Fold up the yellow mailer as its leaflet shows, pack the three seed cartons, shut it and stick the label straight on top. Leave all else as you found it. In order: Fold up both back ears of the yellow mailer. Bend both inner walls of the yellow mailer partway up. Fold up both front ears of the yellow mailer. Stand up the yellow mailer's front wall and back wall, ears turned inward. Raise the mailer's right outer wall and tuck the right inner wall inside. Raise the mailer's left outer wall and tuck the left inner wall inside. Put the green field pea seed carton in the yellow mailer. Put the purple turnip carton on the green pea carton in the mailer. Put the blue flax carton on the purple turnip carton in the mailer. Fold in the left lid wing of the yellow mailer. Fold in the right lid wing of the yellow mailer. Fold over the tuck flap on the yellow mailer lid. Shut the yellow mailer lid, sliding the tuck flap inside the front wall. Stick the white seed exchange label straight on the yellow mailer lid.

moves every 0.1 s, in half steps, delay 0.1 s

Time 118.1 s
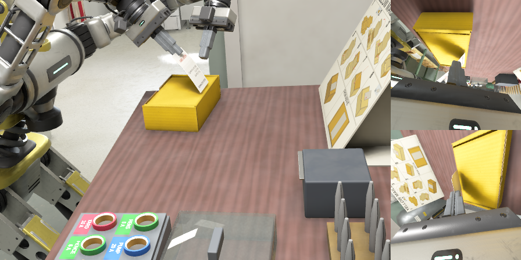C525 R482601574564574481429567521000e427543517 L495609587468579447585500448000e467587667

R496514501
R482522506 L498500497
R474526509e494496512 L488506484
R474528509e493496515 L478514466e503494493
R476530507 L473518455
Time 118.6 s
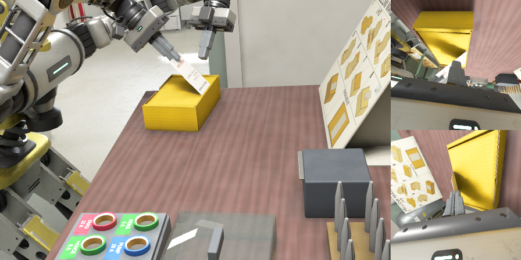C525 R478606575564574480429567521000e426543519 L494610585468579447585500448000e467586666

R479532505 L472516454
R484536504 L474518457
R486538505 L475520459
R488538504 L481530467
R491536501 L488538477499500498500
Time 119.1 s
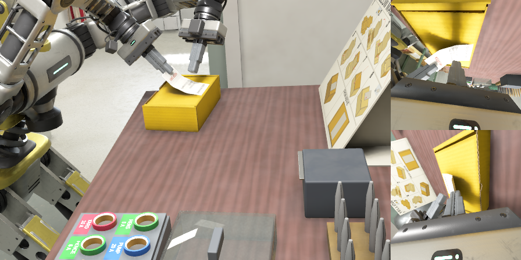C525 R474615576564574480429567521000e427544523 L487615573468579448585500448000e470587663

R497522500 L493534487
R500508500 L498526497
L500520500
L500518500
L500510500
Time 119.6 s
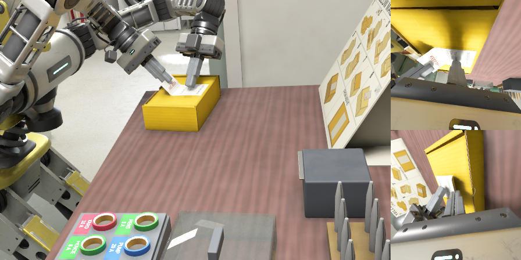C525 R473619576564574480429567521000e428545524 L486622571468579447585499448000e470590663

hold
hold
R501496502500500500520
R501494502
R498494501
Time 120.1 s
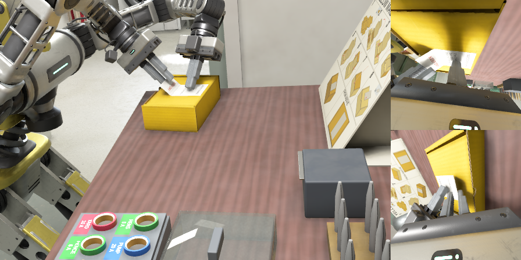C525 R473619576564574480429567521020e428545524 L485623571468578447585499448000e470590663

R496492501 L503508500
R486492505
R477492506
R474494509
R472492503
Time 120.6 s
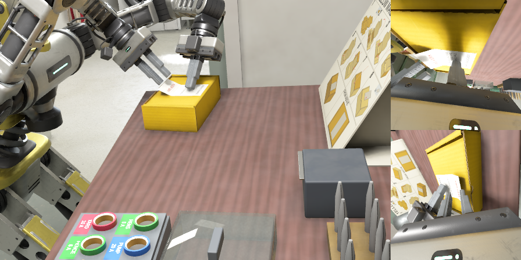C525 R469617578564574480429567521020e427544524 L486623571468578447585499448000e470590663

R461476484501500504500
R452460458503500508500e493490436 L501504502
R457460437504500516500e502502403 L492494503503500500500
R471472425507500524500 L480482507
R480480421509500530500 L468482511
